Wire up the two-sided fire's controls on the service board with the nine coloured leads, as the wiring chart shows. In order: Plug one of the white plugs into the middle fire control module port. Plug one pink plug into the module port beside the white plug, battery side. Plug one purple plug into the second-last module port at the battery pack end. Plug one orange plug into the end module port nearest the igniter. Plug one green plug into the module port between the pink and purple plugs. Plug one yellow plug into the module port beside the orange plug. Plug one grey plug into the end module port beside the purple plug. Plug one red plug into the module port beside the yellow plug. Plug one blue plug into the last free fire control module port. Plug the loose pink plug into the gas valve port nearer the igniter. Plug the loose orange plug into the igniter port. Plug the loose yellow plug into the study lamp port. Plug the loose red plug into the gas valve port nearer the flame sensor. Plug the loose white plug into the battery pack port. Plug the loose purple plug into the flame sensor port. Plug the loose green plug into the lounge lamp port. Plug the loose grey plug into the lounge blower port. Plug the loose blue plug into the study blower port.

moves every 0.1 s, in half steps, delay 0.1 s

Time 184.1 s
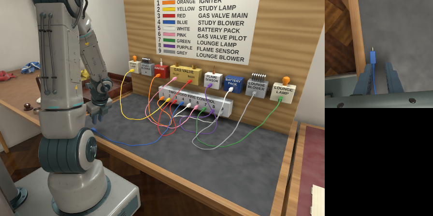C528 R416625448468591525561500580022e437497384

hold
hold
hold
R500500500
R497512501500504500500
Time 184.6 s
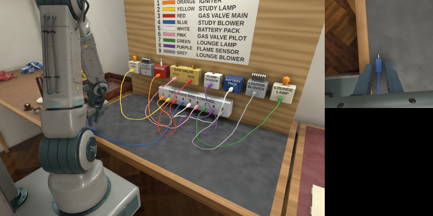C528 R412627448467591523558500582022e436499387

R496534503500514500500
R496546503500516500500
R498540499
R501526498
R501518498
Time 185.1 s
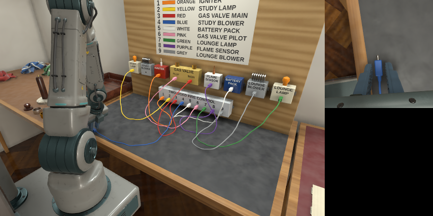C528 R411635448469591526564500577022e439502394

R500514500
hold
hold
R500504500500500500478
hold
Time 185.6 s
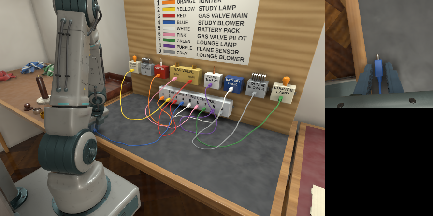C528 R412637448469591526564500577022e442504397

hold
hold
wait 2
R506478511500506500500
R512450521500514500500
R519426531501526498500
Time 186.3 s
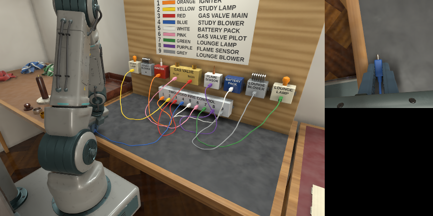C528 R412636449469591526565500576012e441503395

R525418536501534498500
R530418545500540500500
R534422549500540500500
R538428555500542500500
R541432559500542500500
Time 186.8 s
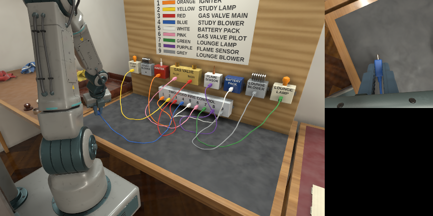C528 R418616458477591534584500555012e432497380

R543438564500542500500
R546444568500542500500
R550454572500542500500
R551460575500540500500
R553466575500540500500e471520544
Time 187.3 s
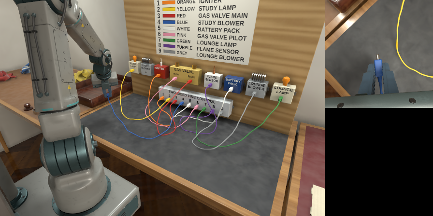C528 R429601475491591540598500522012e429497380

R554470578500540500500
R554474578501542498500
R556478579501542498500
R554482578501540498500
R556486579500540500500
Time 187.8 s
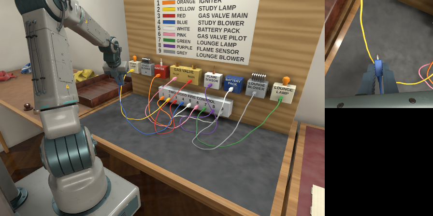C528 R442593494505592540599500487012e422503393

R558490580502540501500
R558492580502540501500
R555496576503540499500
R552500573501536498500
R547504564501526498500
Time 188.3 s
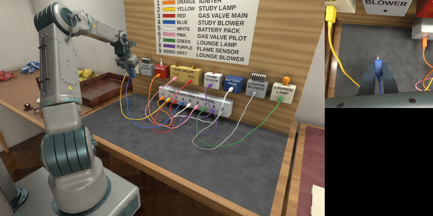C528 R456591515518592536588500453012e419517412

R539506553500514500500e517556554
R521504530
R508502512
hold
hold
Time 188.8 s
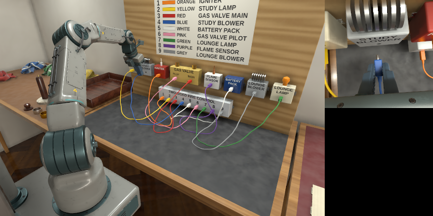C528 R463592526523592533582500443012e422528424

hold
hold
hold
hold
R510500507
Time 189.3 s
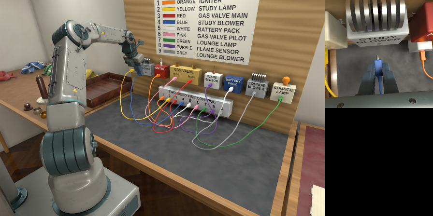C528 R463592526523591533582500443012e422528424

R519500516
R521500521
R516500518
R514498518
R513502519
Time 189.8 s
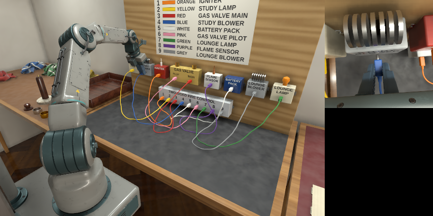C528 R467592529523592533582500443012e425531427

R518500524
R519502526503500499500
R515502525
R515502525
R516502523
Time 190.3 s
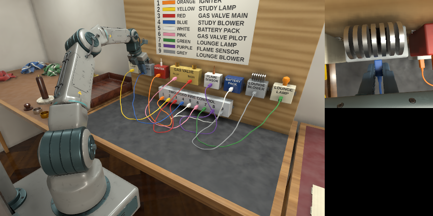C528 R468592531522593531582499442012e429536430

hold
hold
R508502511
R500502500
R499502497
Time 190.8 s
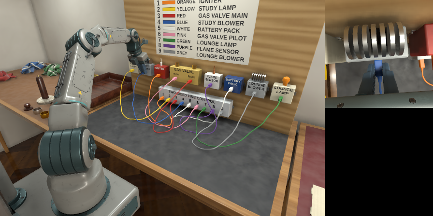C528 R468592531522592531582499442012e428535430

hold
R501500498
R501500498
hold
R499500497500500500510
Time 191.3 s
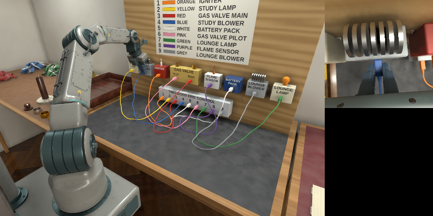C528 R468592531523591533582500443012e427533428

hold
hold
hold
hold
R500500500
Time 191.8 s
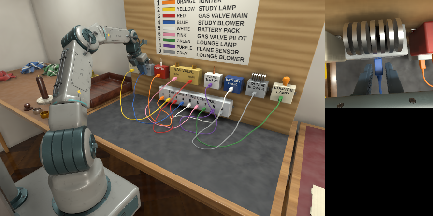C528 R468592530523591533582500443022e426532428

hold
R503500499
hold
R502496496
R499474484
R496450465
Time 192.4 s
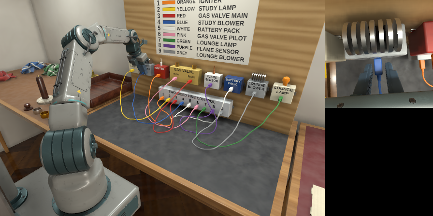C528 R468592530523591533582500443022e426532428

R501430441
R509428425501502498500
R516430413
R519432407501500498500
R524436405e497434417
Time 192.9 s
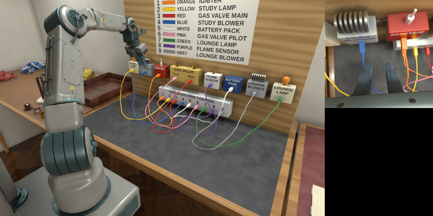C528 R470575513524591534582500442022e424517414

R524438405e500440414
R526440406500500500500e507444413
R527440404e514448407
R530442403501500498500
R530444403
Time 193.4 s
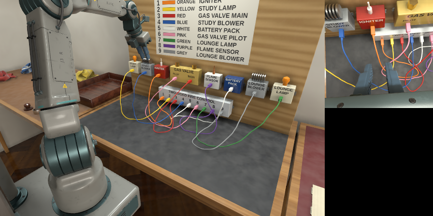C528 R476560489524590535582500443022e425502391

R530446403
R530446402500502500500
R530448402501500498500
R530448402503500499500
R530448402
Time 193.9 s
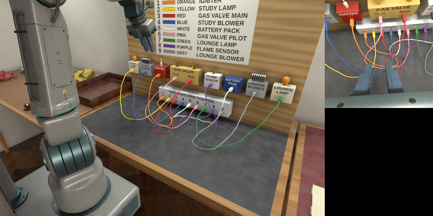C528 R484546465526589537582500443022e436492364

R532448402
R530452406
R527458418501502498500
R516472448
Re513506482
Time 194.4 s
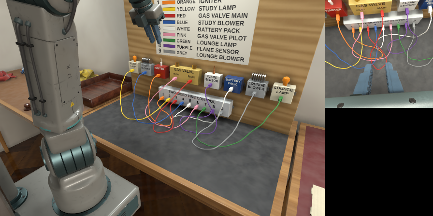C528 R492534442526589538582501442022e453494337

hold
hold
hold
R500500500
hold
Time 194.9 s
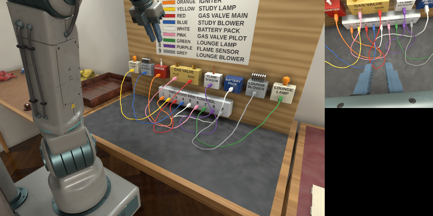C528 R492534441526589537582500442022e455495335

hold
hold
hold
hold
hold
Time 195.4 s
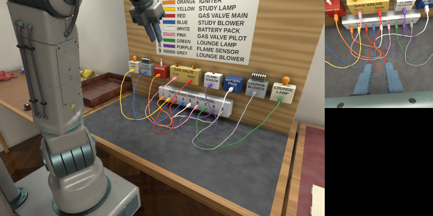C528 R492534441526589537582500442022e455495335

hold
hold
hold
hold
hold
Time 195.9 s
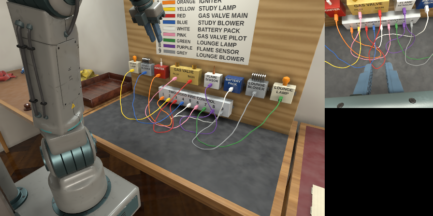C528 R492534441526589537582500442022e455495335

done
